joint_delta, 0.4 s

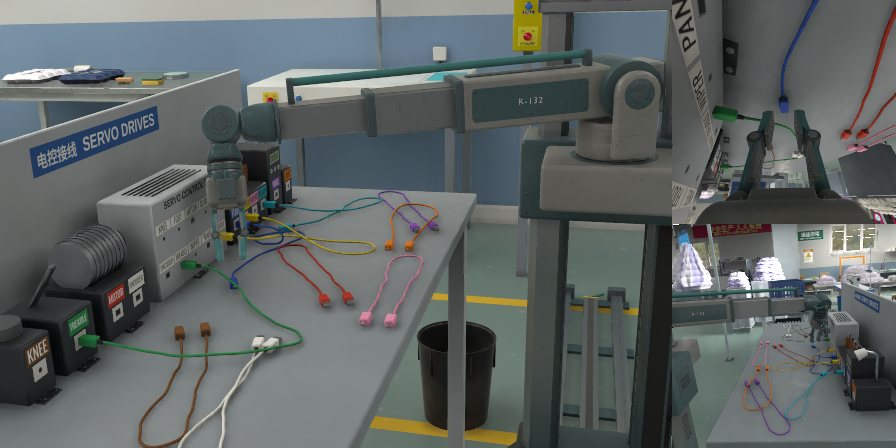R joints 68 87 139 141 22 -88 -94, 406 -648 57, 34 16 -93, -43 90 0, 26. Torso joints 634. Base. Camera 1686 -49 537, -91 -29 -30, -29 96 -4

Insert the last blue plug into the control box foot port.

R499496502502499495476500
